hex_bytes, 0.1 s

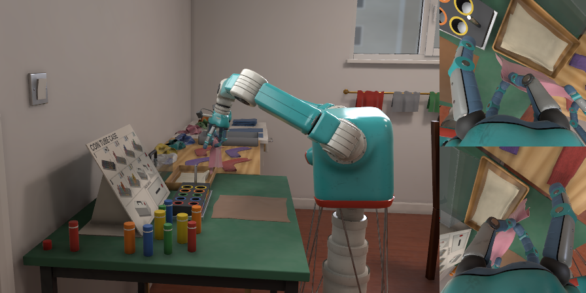R -10 297 1814, -25 97 3, 91 25 -34, 0, tips 0 -2 120, 75 0 122, 0 11 120, -76 0 122. L -23 298 1624, -25 96 8, -89 -27 36, 0, tips 0 -1 121, 76 0 122, 0 -14 121, -76 0 122. Base. Camera 481, 0 19 98, 100 -1 0

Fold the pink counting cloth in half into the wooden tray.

7E678F8188218027FEFEF80080080080080080080080080080080080082086881F7D57FD818FFF800800800800800800800800800800800800800800800
